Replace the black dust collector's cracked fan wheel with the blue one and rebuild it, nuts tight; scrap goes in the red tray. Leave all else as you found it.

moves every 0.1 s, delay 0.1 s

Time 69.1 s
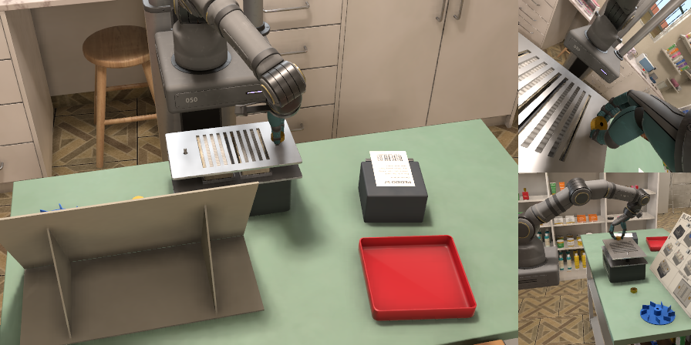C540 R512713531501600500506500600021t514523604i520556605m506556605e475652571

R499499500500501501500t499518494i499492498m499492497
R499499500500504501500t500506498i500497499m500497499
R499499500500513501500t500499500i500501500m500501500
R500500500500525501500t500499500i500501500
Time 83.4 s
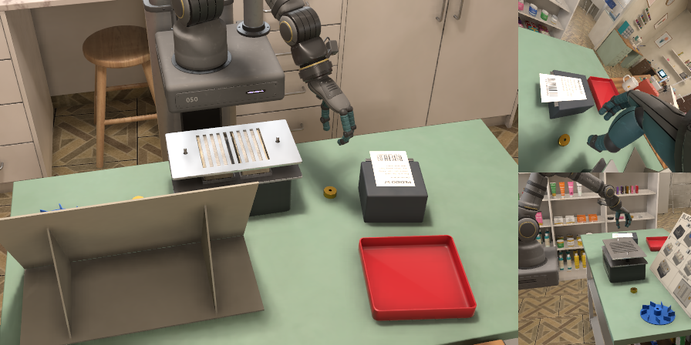C540 R540707526500600500557500418038t512514604i520564605m505564605e483626605

B451511500
B444513500
B439514500
B438513500
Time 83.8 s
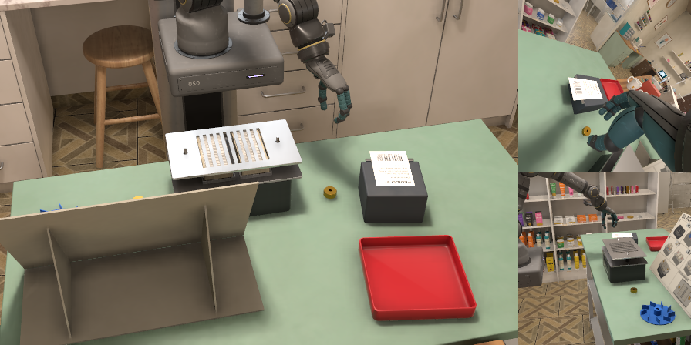C540 R540706546500600500557500418038t512514604i520564605m505564605e483626625

B442513501
B448512501
B457510500
B468507500
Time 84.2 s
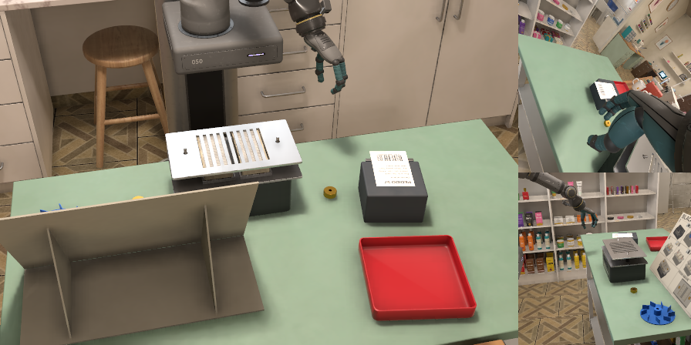C540 R541706569500600500557500418038t512514604i520564605m505564605e484626650

B482504500
hold
hold
hold
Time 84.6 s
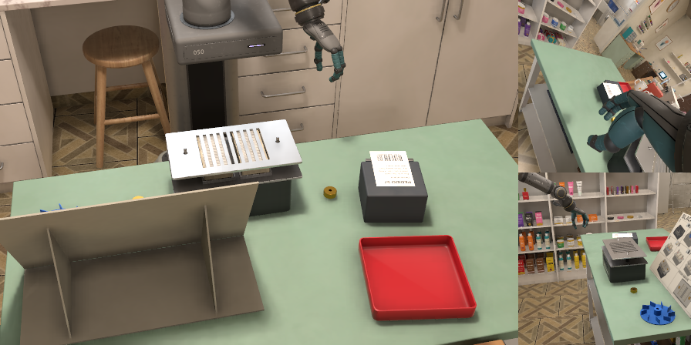C540 R541706581500600500557500418038t512514604i520564605m505564605e484626659

hold
hold
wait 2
R500500499501501499500
R501501499503505495500
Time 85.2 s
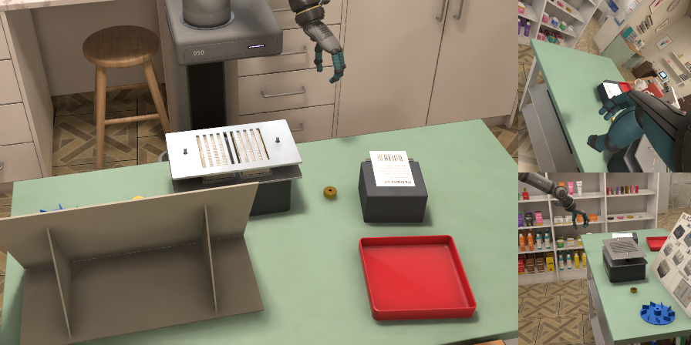C540 R541706581500600500557500418038t512514604i520564605m505564605e484626659

R502502498505510489500
R503503495509517482500
R503503492512525474500
R501502486516533468500e485503486
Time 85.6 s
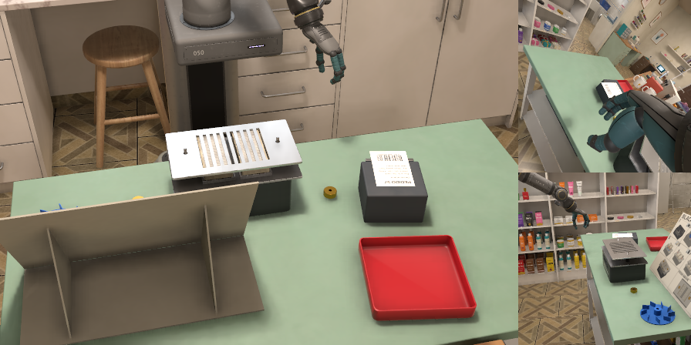C540 R542707580510599504549499413038t513514604i520564605m505564605e483626658

R497498480519541461500
R490494473522548456500
R480491467524555452500
R468489461525560450500
